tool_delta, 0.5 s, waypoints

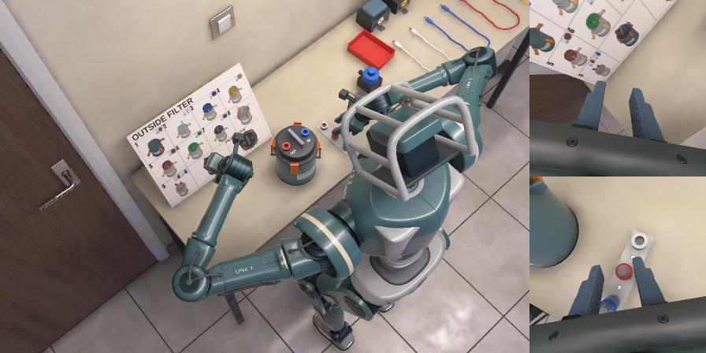R 165 1569 942, -54 84 12, 24 2 97, 36. L -197 1391 697, -34 85 39, 82 48 -31, 30. Base. Camera 1655, -4 90 44, 100 5 0

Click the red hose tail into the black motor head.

R500500501500500500500 L487499499504496501500 B500500500
